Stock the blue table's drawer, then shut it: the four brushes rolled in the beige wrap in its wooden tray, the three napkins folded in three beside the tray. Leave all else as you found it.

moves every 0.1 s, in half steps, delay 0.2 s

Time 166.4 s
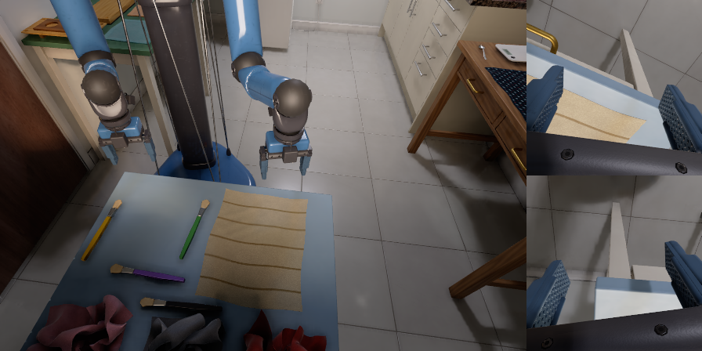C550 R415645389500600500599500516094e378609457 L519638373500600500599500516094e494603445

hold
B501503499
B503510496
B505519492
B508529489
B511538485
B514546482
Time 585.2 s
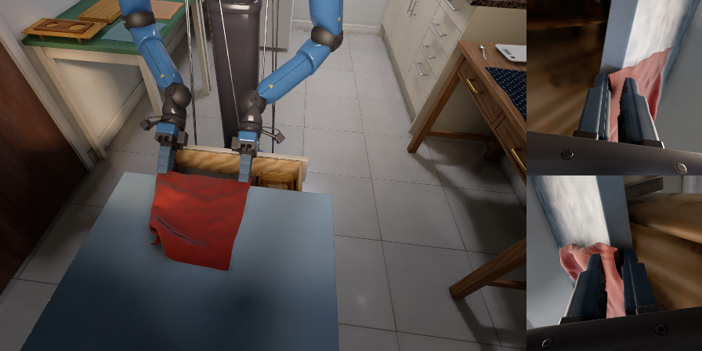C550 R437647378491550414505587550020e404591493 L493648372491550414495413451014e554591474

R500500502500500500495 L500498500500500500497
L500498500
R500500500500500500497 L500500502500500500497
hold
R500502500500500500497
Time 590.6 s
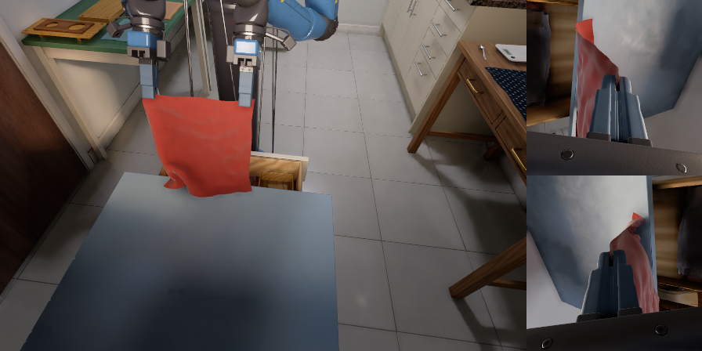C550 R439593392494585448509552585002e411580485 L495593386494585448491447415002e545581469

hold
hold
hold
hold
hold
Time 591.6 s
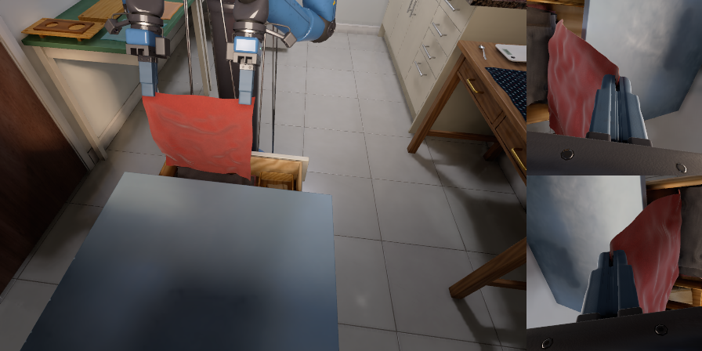C550 R439593392495586449509551585002e412580485 L495593386495586449491449415002e545581468

hold
hold
hold
hold
hold
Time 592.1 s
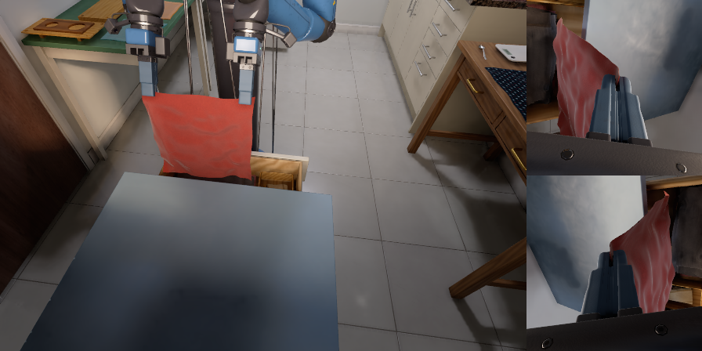C550 R439593392495586449509551585002e411580485 L495593386495586449491449415002e545581468

hold
hold
hold
hold
hold
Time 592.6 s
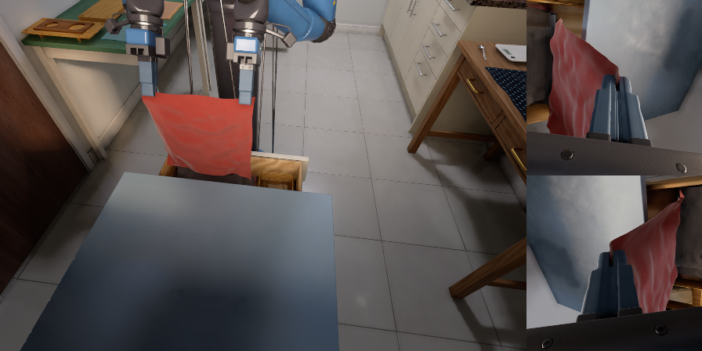C550 R439593392495586449509551585002e411580485 L495593386495586449491449415002e545581468

hold
hold
hold
hold
hold
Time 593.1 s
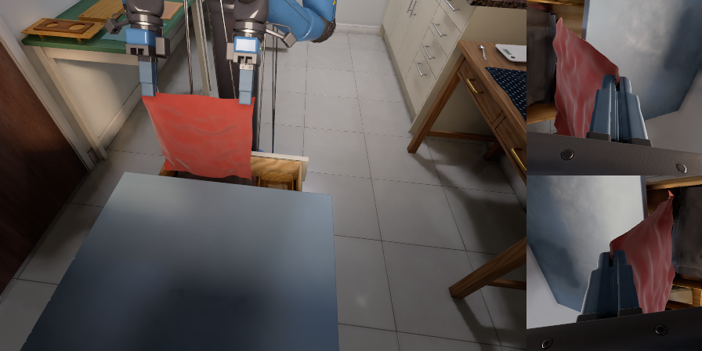C550 R439593392495586449509551585002e411580485 L495593386495586449491449415002e545581468

hold
hold
hold
hold
hold
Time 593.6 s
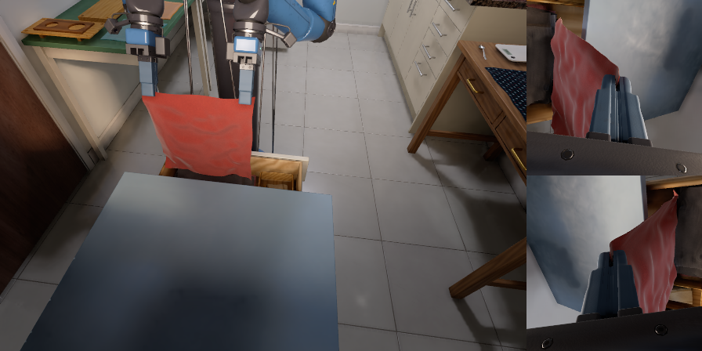C550 R439593392495586449509551585002e411580485 L495593386495586449491449415002e545581468

hold
hold
R500492500e500492500 L500492500e500492502
R500476500e500476500 L500476500e500476502
R500462500e500462500 L500462500e500462502
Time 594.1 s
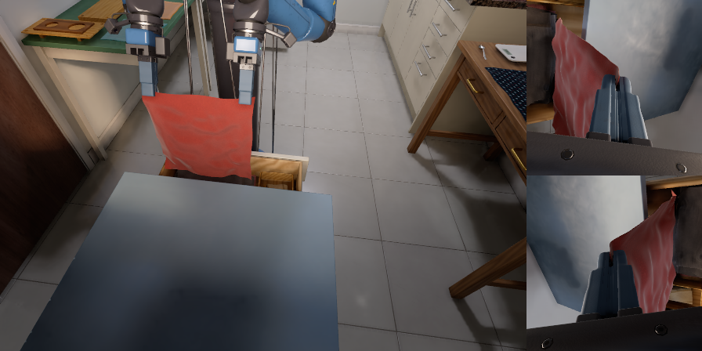C550 R439592392495586449509551585002e411580485 L495592386495586449491449415002e545580468

R500456500e500458500 L500456500e500458500
R500460500e498458502 L500460500e502458502
R500472500e498468502 L500470500e502468502
R500488500
hold
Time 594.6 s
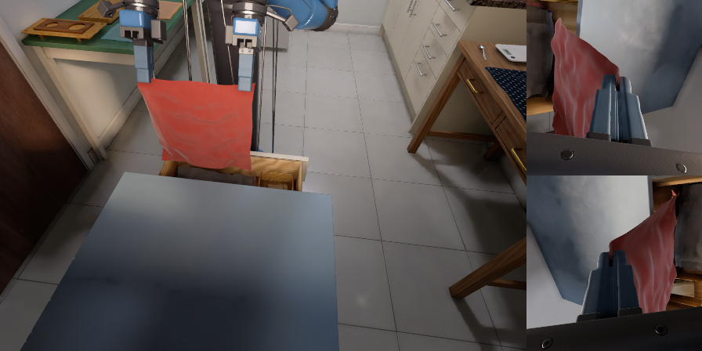C550 R439582392495586449509551585002e412569485 L495582386495586449491448415002e545570468

R500498500
hold
hold
R500500502
R500510502e498508502 L500508502e502508502
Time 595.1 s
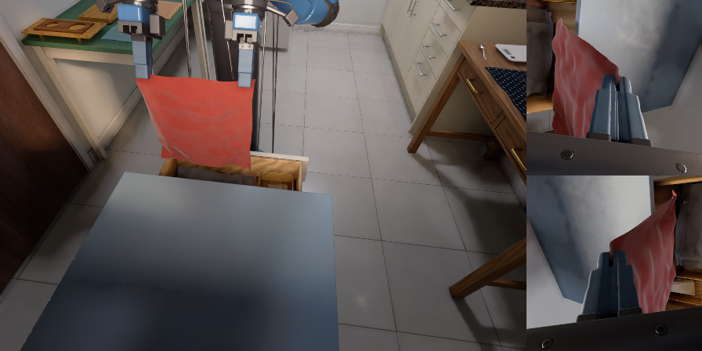C550 R439582392495586449509551585002e412569485 L495582386495586449491449415002e544570468

R500526500e500526502 L500526500e502526502
R500538500e500538500 L500540500e500538502
R500542500e500542502 L500542500e500540502
R500538500e500540500 L500538500e500540500
R500526500e502534498 L500526500e498534498
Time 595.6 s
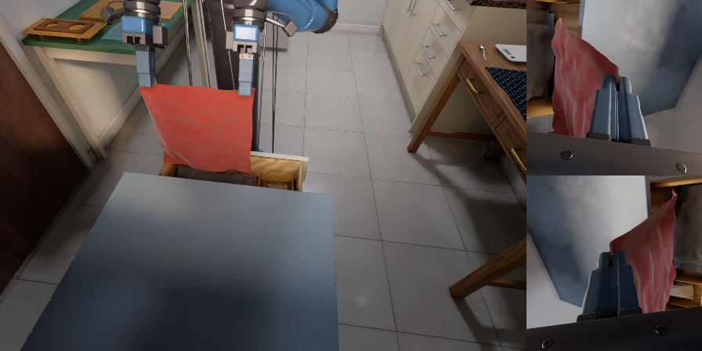C550 R439590392495586449509551585002e411576486 L495590386495586449491448415002e545576469

hold
hold
hold
hold
hold
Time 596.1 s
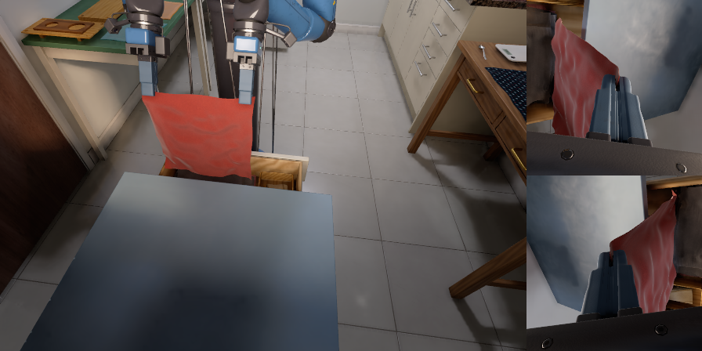C550 R439593392495586449509551585002e411580485 L495593386495586449491448415002e545581468

R499512492502500500500 L499512492502500500500
R498524482504500500500 L498524484504500500500
R498528478504500500500 L498528478504500500500
R498528478504500500500 L498528478504500500500
R497528476504500500500 L498528478504500500500
R497528476 L497528474
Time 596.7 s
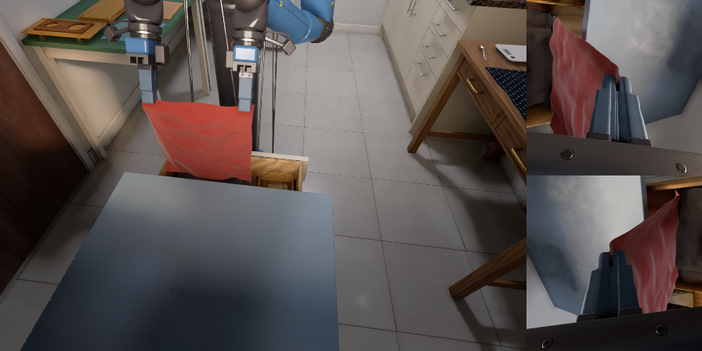C550 R439598388495587451509549587002e414581483 L494598382495587451491451414002e542581467

R497528474502500500500 L497528472502500500500
R497528472 L497528472
R497526470 L499526470
R496522468498500500500 L498524468498500500500
R496522466 L496522468
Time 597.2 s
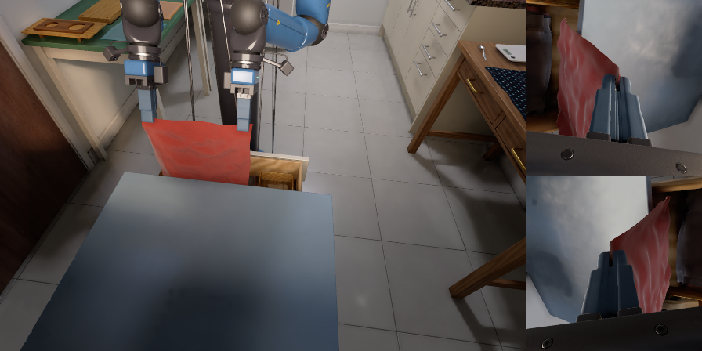C550 R438606381495588453509547588002e417582479 L494606375495588453491453412002e538582464

R496522468496500500500 L495522468496500500500
R496522466 L496522466
R496522466496500500500 L498522466496500500500
R496522464494500501500 L496522464494500501500
R496524462494500501500 L496524462494500501500
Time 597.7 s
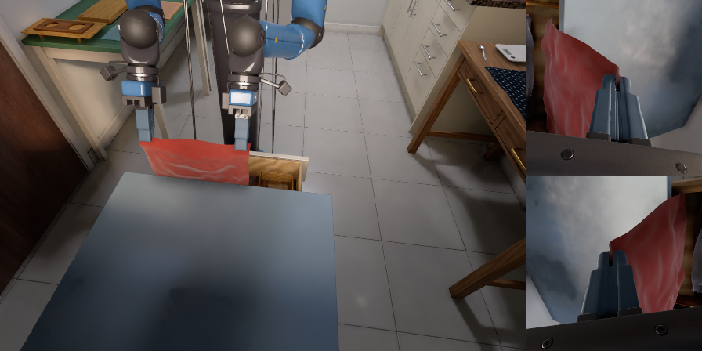C550 R437613370495587450509550586002e419583474 L493613365495587450491450414002e535583460

R496526460492500501500 L496524460492500501500
R496526460492500501500 L495524458492500501500
R496524460492500501500 L496524460492500501500
R496522460492500501500 L496524462492500501500
R496522462492500501500 L496522464492500501500
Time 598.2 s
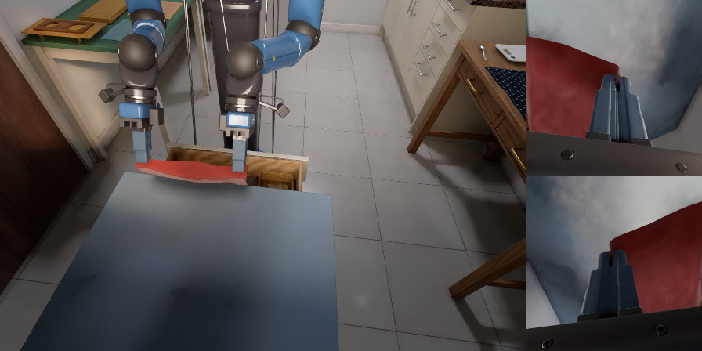C550 R435620361494584445509555583002e421583469 L491620355494584445491445417002e532583456

R496520466492500501500 L496520464492500501500
R496518466492500501500 L496520466492500501500
R496518468492500501500 L498520468492500501500
R496520468492500501500 L498518466492500501500
R496518466492500501500 L496518466492500501500
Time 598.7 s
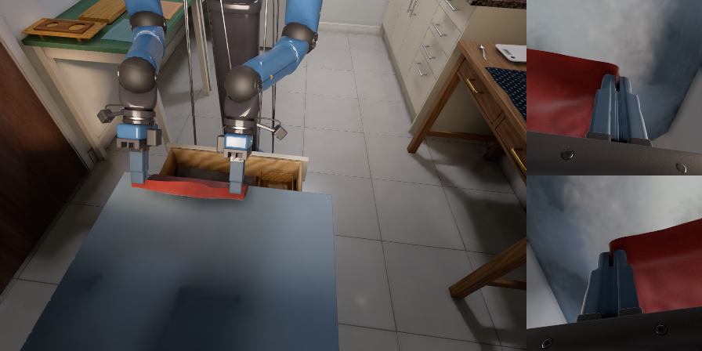C550 R434626350494579439508561579002e422584464 L490626345494579439492439421002e529584451

R496518466492500501500 L496518468492500501500
R498518468492500501500 L496518468492500501500
R497516470492500501500 L496516468492500501500
R497516470494500501500 L497516470494500501500
R497516470496500500500 L497516470496500500500
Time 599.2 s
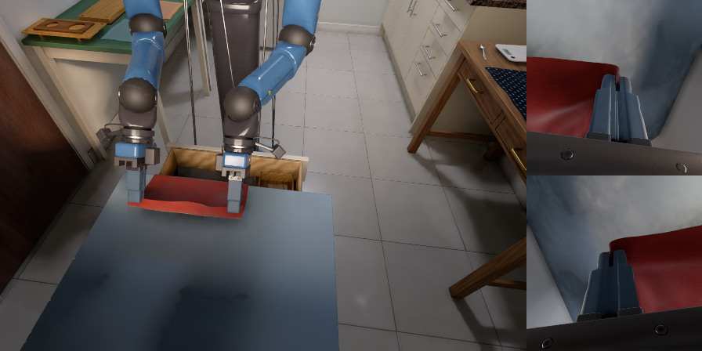C550 R434631341493575434508567574002e423583458 L489631335493574434492433426002e527583446

R497516472496500500500 L497516472496500500500
R497516470494500501500 L497514470494500501500
R497514470 L497514470
R496512468496500500500 L496514468496500500500
R497512470496500500500 L497512470494500501500
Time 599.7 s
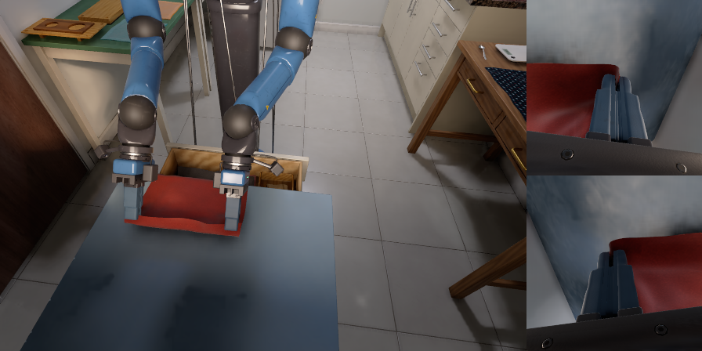C550 R433636333493571430507570571002e424583451 L489636327493571430493430429002e524583440

R498508480496500500500 L498506480
hold
hold
hold
hold
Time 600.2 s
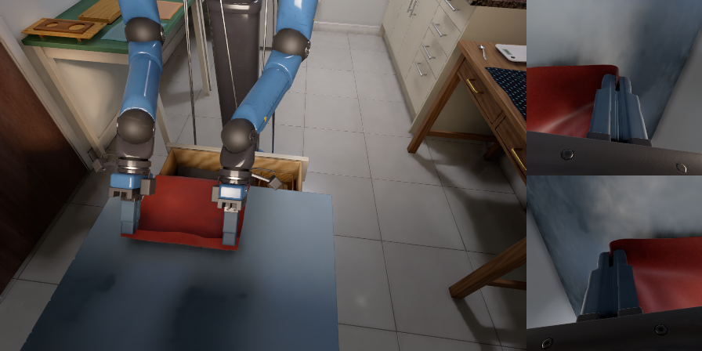C550 R432638327492570429507572569002e425582447 L488638321493569428493428431002e523582436

hold
hold
R501504510496500500500 L501504510496500500500
R502506520492500499500 L502508520492500501500
R503504528492500499500 L503506528492500501500
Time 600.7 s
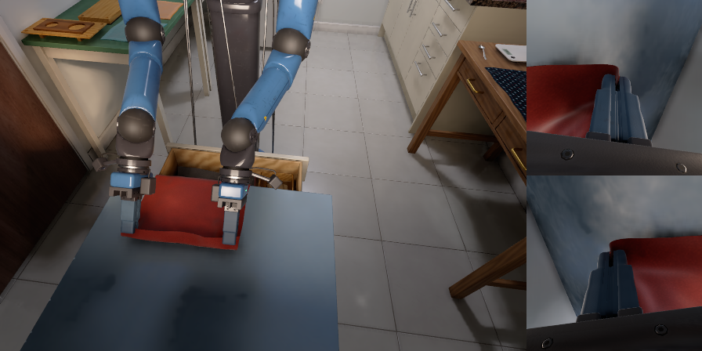C550 R432638328492569428507573569002e424582448 L488638322492569428493427432002e523582437

R504500534494500501500 L504500534494500501500
R504500538494500501500 L504500536496500500500
R504500536 L504500536496500500500
R504500536496500500500 L504500538494500501500
R504502538494500501500 L504502540
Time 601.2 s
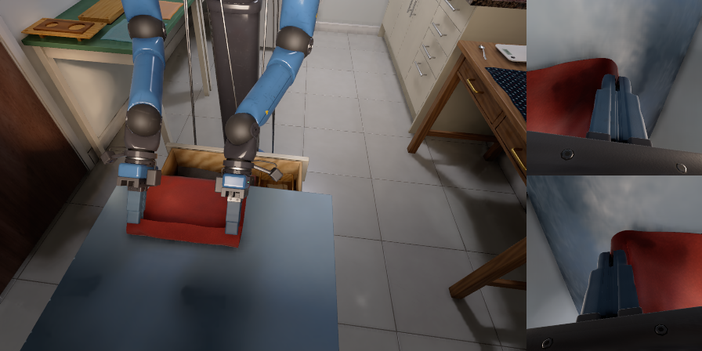C550 R433639336492565424507576564002e423583458 L489639330492565424493424435002e527583446

R504504540494500501500 L504504538496500500500
R504504538496500500500 L504504538494500501500
R504506536 L504506536
R504508534 L504508534
R504510534 L504510534
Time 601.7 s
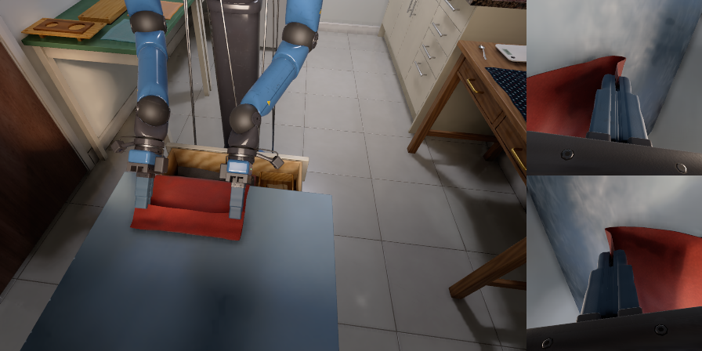C550 R434640347492562422507579561002e421583469 L490640341492562422494421439002e532583456

R504508532 L504508532
R502504520 L502504520
hold
hold
hold
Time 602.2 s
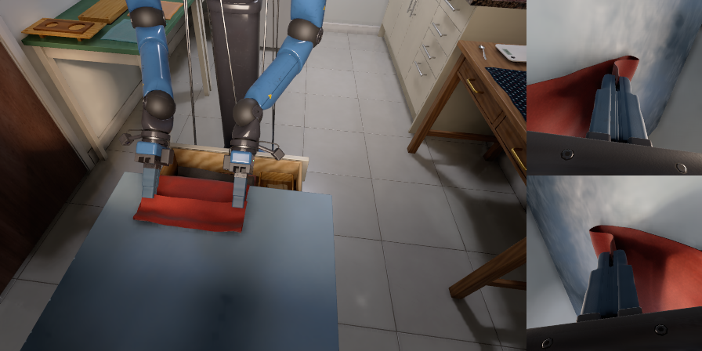C550 R435641354492562422507579561002e419583474 L491642348492561421494421439002e535583460

hold
hold
R500502504498500500500 L500500504
R501502508496500500500 L501502508
R501502510 L499502508498500500500
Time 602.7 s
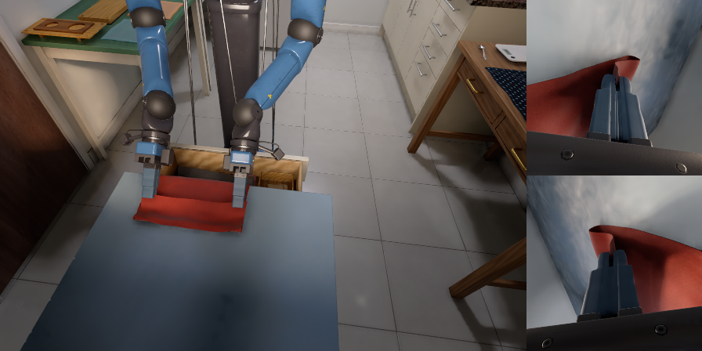C550 R435642354492562422507579561002e419583474 L491642348492561421494421439002e535583460

R501502506498500502516 L499500506498502500516
R500500504 L500500504
hold
hold
hold
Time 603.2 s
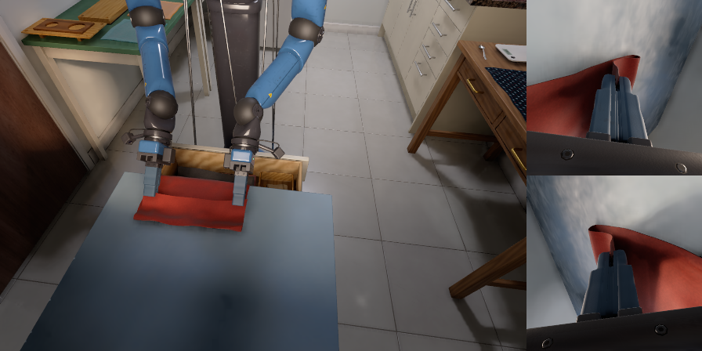C550 R435642356491560421506580560002e418583475 L491642350491561421493421440006e535583461

hold
hold
hold
hold
hold
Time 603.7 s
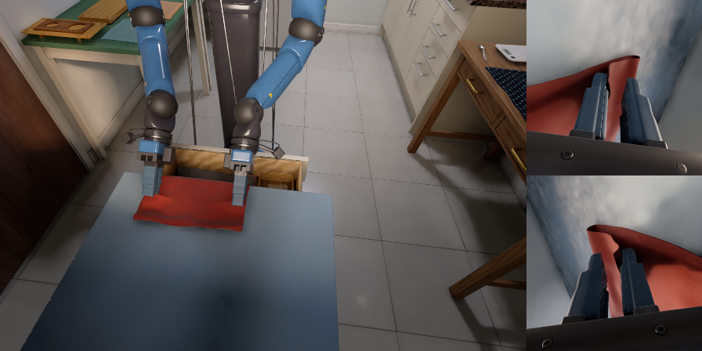C550 R435642356491560421506580560018e418583475 L491642350491561421493421440018e535583461

hold
hold
L500498502
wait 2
L500500500
hold
R500498502500500500504 L500498502498500500504
R501490512498500498500 L501490512
R501480524496500498500 L503482524496498500500
R502478534494500501500 L503480532494498501500
